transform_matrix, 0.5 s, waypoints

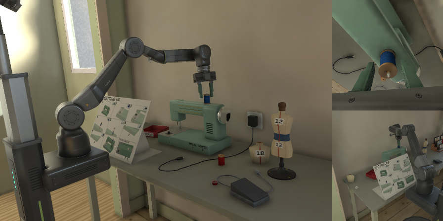R 681 -299 280, -8 -14 -99, 87 -50 0, 47. Base. Camera -452 -1224 524, 66 72 -21, 73 -68 -8
matrix: 0.493 0.866 -0.082 0.681 0.856 -0.499 -0.137 -0.299 -0.159 -0.002 -0.987 0.280; gripper: 0.047
base: 0.000 0.000 0.000

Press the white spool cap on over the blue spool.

matrix: 0.493 0.866 -0.081 0.684 0.855 -0.499 -0.137 -0.282 -0.160 -0.002 -0.987 0.319
